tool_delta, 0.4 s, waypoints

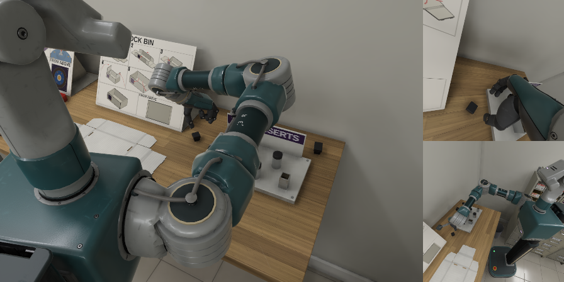R -62 615 789, 0 100 0, 89 0 46, 47, tips 15 16 124, 24 77 126, 6 78 125, -10 41 61, -22 40 55. Base. Camera 1567, -3 66 75, 100 4 0

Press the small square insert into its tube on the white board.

R525486526500500513506t500498500i500503500m500503499r500499503l501499503 B500500500
